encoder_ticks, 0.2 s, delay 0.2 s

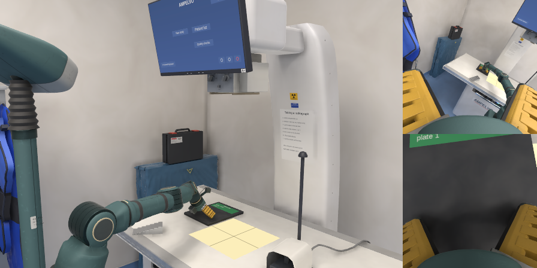R joints -100 -73 -109 36 73 -54 53, 374 -900 22, 4 -57 -82, -100 -7 0, 87. L joints -29 -16 -49 97 56 89 101, 388 309 587, 35 -94 -7, -90 -35 24, 87. Torso joints 110. Camera -894 184 689, 76 -63 -14, -64 -77 0
909,1213,812,2463,2874,1429,2654,87,1722,1871,1495,3147,2680,3063,3196,87,110

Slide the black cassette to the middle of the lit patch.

1081,1280,786,2741,2863,1447,2795,87,1722,1871,1498,3149,2679,3060,3197,87,110
